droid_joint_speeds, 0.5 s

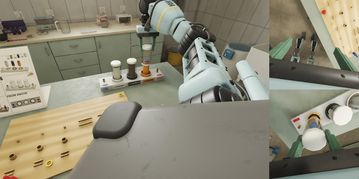R joints 151 90 -108 57 79 -107 -151, 310 -776 201, -2 0 -100, 89 45 -1, 55. L joints 126 3 -67 84 -80 114 -94, 431 -34 317, 0 0 -100, 0 -100 0, 110. Torso joints 432. Base. Head -70 40. Camera 129 -80 502, 26 -72 -64, -94 -34 0

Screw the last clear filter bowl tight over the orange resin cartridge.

[-0.19, 0.08, -0.10, 0.08, 0.14, 0.25, 0.04, 0.58, 0.00, 0.00, 0.00, 0.00, 0.00, 0.00, 0.00, 0.00, 0.000, 0.000, 0.000, 0.000, 0.00, 0.00]
